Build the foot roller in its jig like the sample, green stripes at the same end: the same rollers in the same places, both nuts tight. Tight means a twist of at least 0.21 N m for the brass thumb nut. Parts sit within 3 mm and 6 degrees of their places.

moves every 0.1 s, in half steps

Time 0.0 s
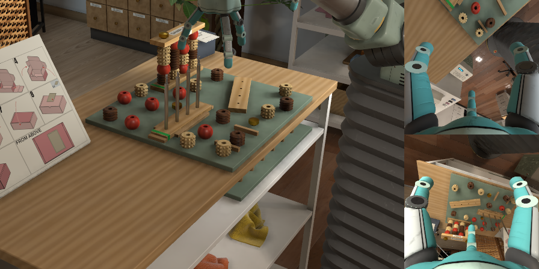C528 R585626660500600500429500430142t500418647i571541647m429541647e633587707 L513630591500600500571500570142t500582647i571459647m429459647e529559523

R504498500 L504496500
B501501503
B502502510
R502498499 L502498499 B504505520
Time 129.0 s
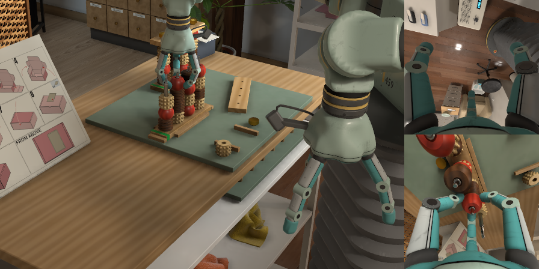C528 R490670636500600500508500400035t500475646i522513646m478513646e552606670 L548630440500600500482500598142t500582647i571459647m429459647e613559415

R502494499t500499500i501501500m499501500
R502488499t500498500i502501500m498501500
R502470499t500497500i503502500m497501500
R502444499t500491500i507504500m493504500
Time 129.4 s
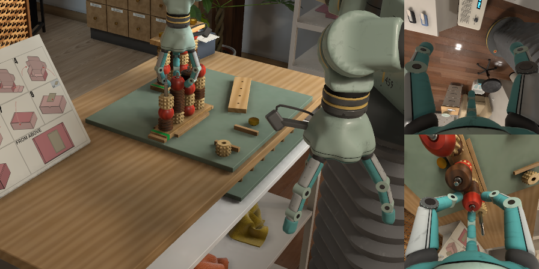C528 R490669636500600500508500400040t500473646i525514646m476514646e552605670 L547630440500600500482500598142t500582647i571459647m429459647e613559415

R506412495500496500500t500490500i508505500m492505500
R512392487499492498500
R528404466500482496500t500496500i504502500m496502500
R542436445501472493500t500498501
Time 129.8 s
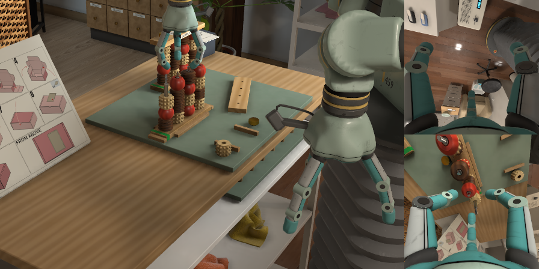C528 R491655634500600500511500401058t500463646i532519646m468519646e552600670 L548630441500600500482500598142t500582647i571459647m429459647e613559415

R556482425501460493500m499501501
R564522414500454491500
R569554410500452491500
R571574409499452489500e472522480
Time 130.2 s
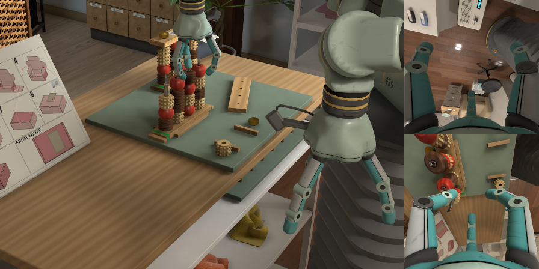C528 R501657620505600502536500407061t500462647i533519646m467520647e550599668 L547630440500600500482500598142t500582647i571459647m429459647e613559415

R570588411499452489500
R569596414497454490500
R566604418497456490500
R564608423496458491500
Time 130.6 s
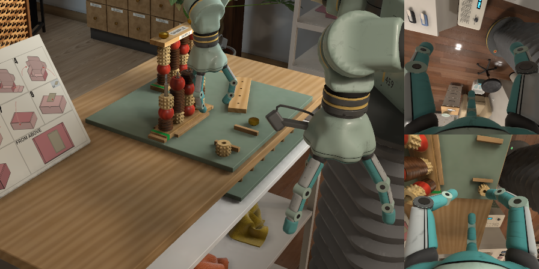C528 R510670609509600503555497417061t500462647i533519646m467520647e546604665 L547630440500600500482500598142t500582647i571459647m429459647e613559415

R555606437496466493500
R545596451497472495500
R532576471
R521554485
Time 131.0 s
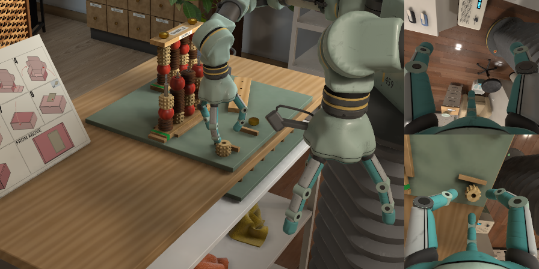C528 R518687600512599504569494428061t500462647i533519646m467520647e541612660 L547630440500600500482500598142t500582647i571459647m429459647e613559415

R511532495
hold
hold
hold
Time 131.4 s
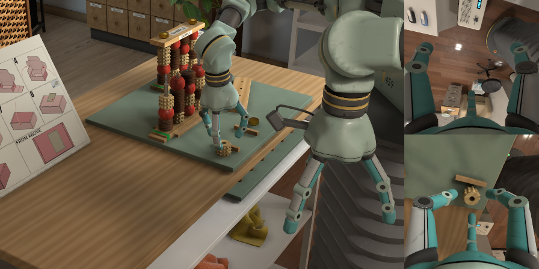C528 R519690599513599504569494428061t500462647i533519646m467520647e541615659 L548630440500600500482500598142t500582647i571459647m429459647e613559415

hold
R504520503t500505500i497498501m504497500
R506540504498498501500t500513500i490494501m511493500
R506544504t500513500i490494500m511493500
R505530502t500502499i498499499m502499499
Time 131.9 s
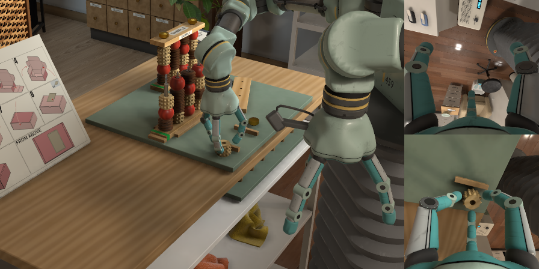C528 R519695600512599503570494429042t500473647i526515647m475514647e541617659 L548630440500600500482500598142t500582647i571459647m429459647e613559415

R503512501500500500500t500508497i490494496m510494496
R503504501t500503500i497498500m503498500
Rt500505499i494497498m507496498
R503498501t500512495i484491492m516491492
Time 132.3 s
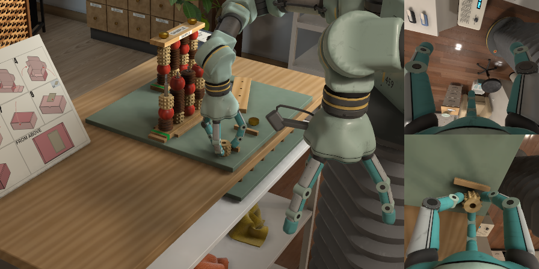C528 R519697600512599503570494429036t500475646i523513646m478513646e541618659 L548630440500600500482500598142t500582647i571459647m429459647e613559415

R503496501t500519490i475486486m525486485
R502490499t500517492i479488489m522488488
R498472501t500515493i480489490m520488489
R494448501
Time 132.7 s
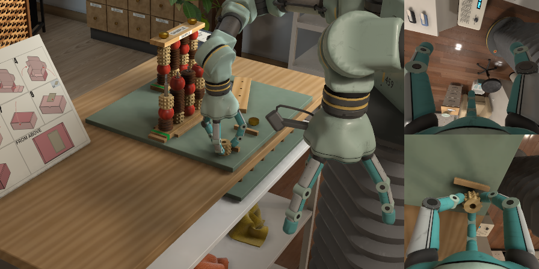C528 R519696600512599503570494429033t500476645i522513645m479512645e541618659 L547630440500600500482500598142t500582647i571459647m429459647e613559415

R483418506e500454504
R470394513500498500500e500438504 Le494494501
R456380524500496500500
R447378533500494500500
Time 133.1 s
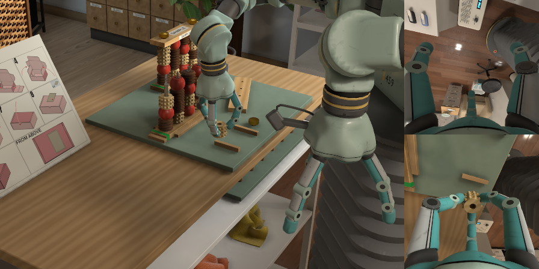C528 R515682601512599503570494429033t500476645i522513645m479512645e541610660 L547630440500600500482500598142t500582647i571459647m429459647e613558415

R437380545500494500500
R429386551500494500500
R422394559500492500500
R418402563500492500500
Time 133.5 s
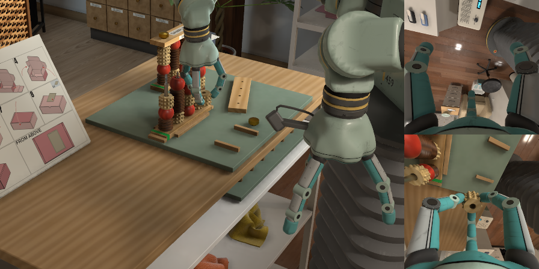C528 R504664608512599504573494432033t500476645i522513645m479512645e542600661 L547630440500600500482500598142t500582647i571459647m429459647e613558415

R413410568500490500500
R411422572500490500500
R413442568500490500500
R423464561
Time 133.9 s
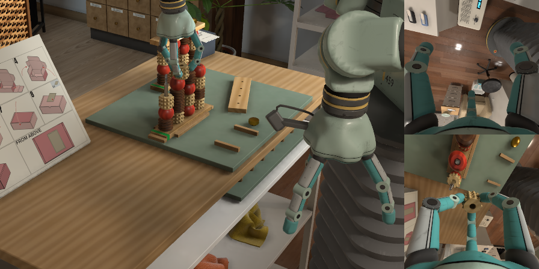C528 R492653617512599504576493435033t500476645i522513645m479512645e541593658 L547630440500600500482500598142t500582647i571459647m429459647e613558415

R446488545501494502500
R469506527
R487510513
R496508506
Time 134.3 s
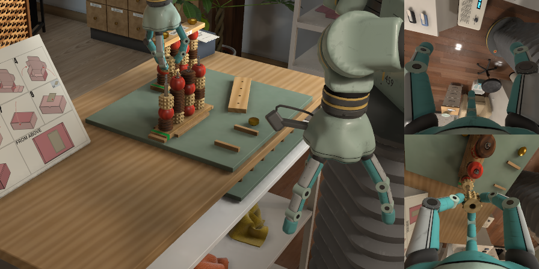C528 R483651624512599504577493437033t500476645i522513645m479512645e539592655 L547630440500600500482500598142t500582647i571459647m429459647e613558415

hold
hold
hold
R504512498
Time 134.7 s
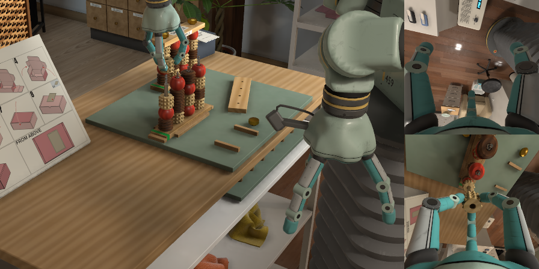C528 R483652625512599504578494437033t500476645i522513645m479512645e539592655 L548630440500600500482500598142t500582647i571459647m429459647e613558415

R504526498
R504544498502502499500
R502554499
R503562501
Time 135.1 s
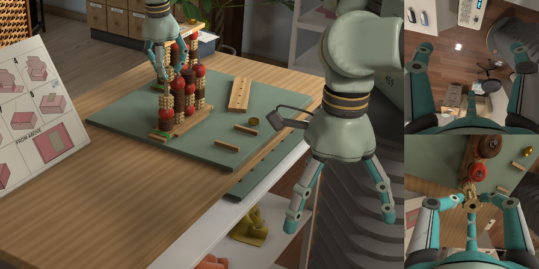C528 R483659624512599505577494437033t500476645i522513645m479512645e538595655 L547630440500600500482500598142t500582647i571459647m429459647e613558415

R502564499500500500500
R504556500m521489489
R504544500
R504526500
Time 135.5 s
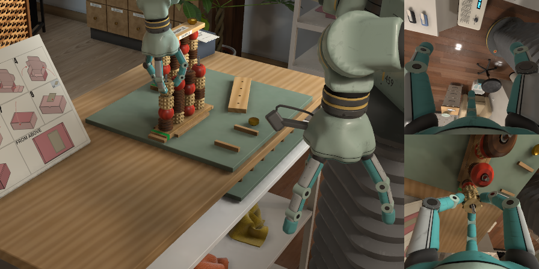C528 R483668624512599505577494437033t500476645i522513645m479512645e537600655 L547630440500600500482500598142t500582647i571459647m429459647e613558415

hold
hold
hold
hold
R503498501t500512495i485491493m516492492
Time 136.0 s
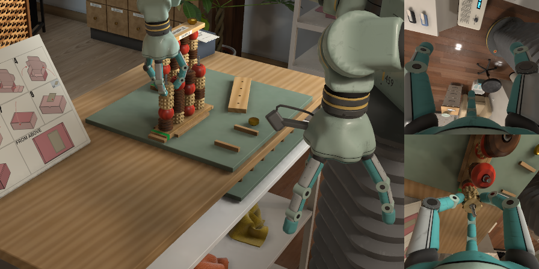C528 R483669624512599505577494437033t500476645i522513645m479512645e537601656 L547630440500600500482500598142t500582647i571459647m429459647e613558415

R503496501t500504499i495497498m506497498
R503494501498500501500t500499500i501500500m499500500
R503488501t500498500i502501500m498501500
R503468501498498501500t500497500i502502500m498502500
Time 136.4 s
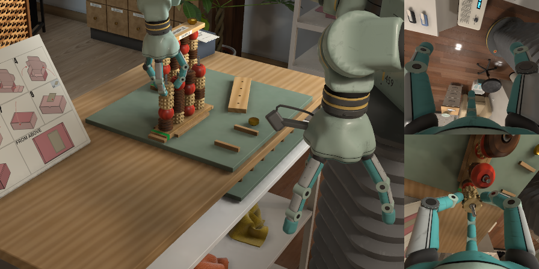C528 R483668625512599504577493437038t500474646i524513645m477513646e538601656 L547630440500600500482500598142t500582647i571459647m429459647e613558415

R507444505t500497500i503502500m497502500
R526420525498492501500t500488500i510506500m489506500
R549408549498488501500t500480501i518510501m482510501
R574418577497482504500t500478501i519511501m480511501
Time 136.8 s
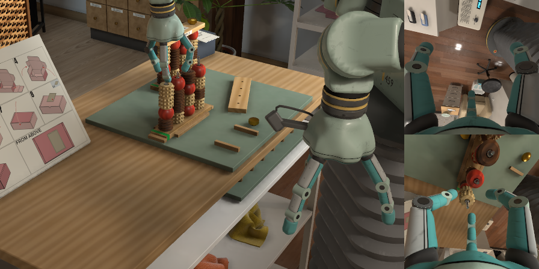C528 R487657629511599504580493440069t500457647i537521646m464521647e541596659 L547630440500600500482500598142t500582647i571459647m429459647e613558415

R592438595496476504500t500485500
R604464605496474504500
R608486609494472505500t500497500
R608504609496472504500
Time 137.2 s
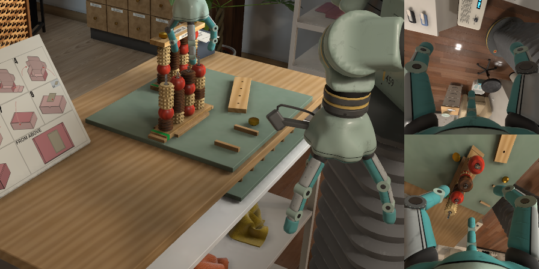C528 R502652645508600503587495452091t500446647i546526647m454526647e558595673 L548630441500600500482500598142t500582647i571459647m429459647e613558415

R608520609496470504500
R605532608496470504500
R606544606496472504500
R602554601496474506500e626580538
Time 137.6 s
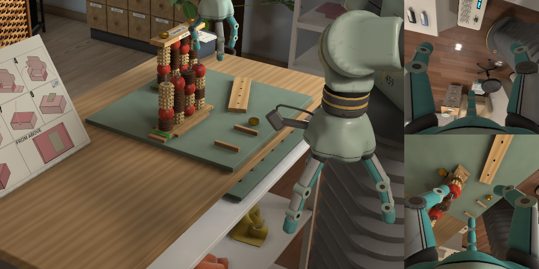C528 R517657662505600501594496466091t500446647i546527647m454526647e578604684 L547630441500600500482500598142t500582647i571459647m429459647e613558415

R600564598498474505500e621584527
R593578592498476505500e614584517
R588590586497476504500
R576606576497480504500
